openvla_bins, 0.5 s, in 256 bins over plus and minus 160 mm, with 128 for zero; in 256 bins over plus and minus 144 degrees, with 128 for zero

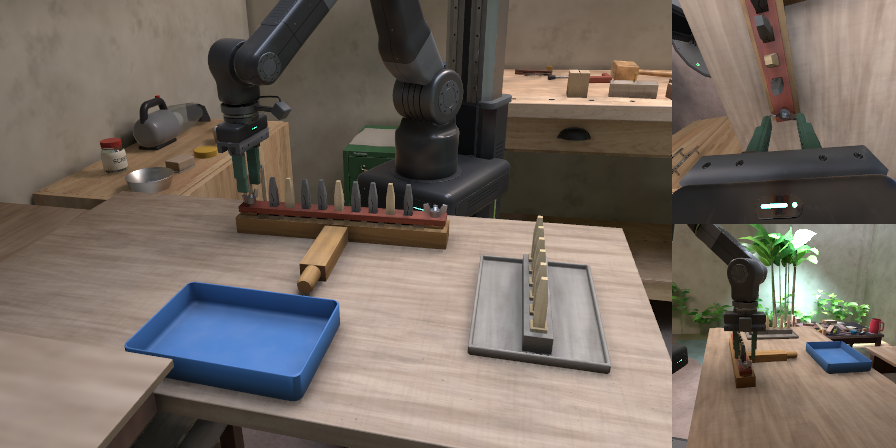R -166 -80 1091, 4 91 42, -36 40 -84, 36. Base. Camera 469, -4 -91 -41

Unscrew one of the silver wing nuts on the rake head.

128 133 130 130 177 151 83 128 128 128
